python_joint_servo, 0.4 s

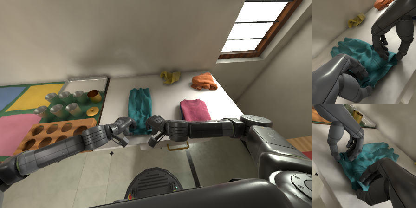R joints 51 40 -82 132 16 -67 69, 345 -19 848, 6 20 -98, 88 45 15, 17, tips 16 30 125, 21 62 126, 4 62 126, -13 66 121, -28 67 110. L joints 43 52 -72 133 23 -58 59, 359 79 848, 6 -21 -98, -88 45 -15, 22, tips 15 -28 124, 21 -65 125, 4 -64 125, -13 -64 122, -28 -65 109. Torso joints 295. Base. Head -8 48. Camera 88 -11 1381, 63 -9 -77, -14 -99 1
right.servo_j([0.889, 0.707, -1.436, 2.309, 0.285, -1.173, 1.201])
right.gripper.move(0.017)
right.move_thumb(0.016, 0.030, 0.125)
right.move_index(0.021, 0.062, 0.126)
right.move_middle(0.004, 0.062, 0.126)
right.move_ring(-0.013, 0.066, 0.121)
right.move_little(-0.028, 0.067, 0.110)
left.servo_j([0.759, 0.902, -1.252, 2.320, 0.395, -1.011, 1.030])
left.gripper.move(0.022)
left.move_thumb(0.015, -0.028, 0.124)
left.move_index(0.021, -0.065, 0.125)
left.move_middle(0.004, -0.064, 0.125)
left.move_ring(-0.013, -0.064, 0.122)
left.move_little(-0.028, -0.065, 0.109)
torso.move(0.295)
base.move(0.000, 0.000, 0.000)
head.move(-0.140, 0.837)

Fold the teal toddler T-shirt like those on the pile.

right.servo_j([0.913, 0.693, -1.427, 2.286, 0.348, -1.181, 1.186])
right.gripper.move(0.000)
right.move_thumb(0.015, 0.040, 0.124)
right.move_index(0.021, 0.052, 0.125)
right.move_middle(0.004, 0.052, 0.125)
right.move_ring(-0.013, 0.059, 0.121)
right.move_little(-0.028, 0.057, 0.110)
left.servo_j([0.812, 0.881, -1.274, 2.296, 0.453, -1.037, 1.022])
left.gripper.move(0.009)
left.move_thumb(0.015, -0.035, 0.124)
left.move_index(0.021, -0.059, 0.125)
left.move_middle(0.004, -0.057, 0.125)
left.move_ring(-0.013, -0.055, 0.122)
left.move_little(-0.028, -0.056, 0.109)
